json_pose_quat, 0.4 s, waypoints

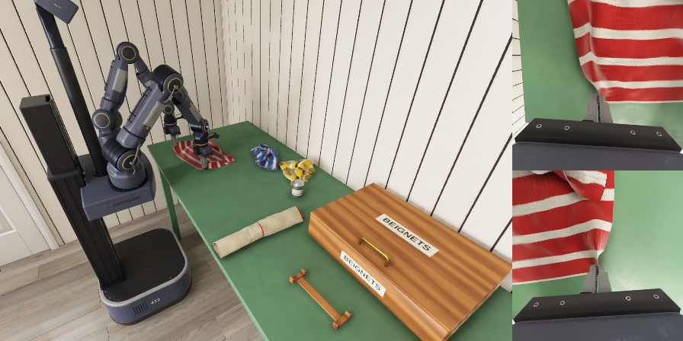R 425 -100 31, 0 0 -100, 20 -98 0, 3. L 362 185 46, 0 0 -100, 14 -99 0, 3. Base. Camera 19 -1288 794, 43 72 -55, 85 -52 -1
{"right": {"position": [0.425, -0.100, 0.031], "rotation": [0.000, -0.995, -0.099, 0.002], "gripper": 0.003}, "left": {"position": [0.362, 0.185, 0.046], "rotation": [0.000, -0.998, -0.069, -0.001], "gripper": 0.003}, "base": [0.000, 0.000, 0.000]}

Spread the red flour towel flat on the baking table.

{"right": {"position": [0.429, -0.095, 0.069], "rotation": [0.001, -0.997, -0.080, 0.001]}, "left": {"position": [0.374, 0.195, 0.073], "rotation": [0.000, -0.998, -0.058, 0.000], "gripper": 0.000}}
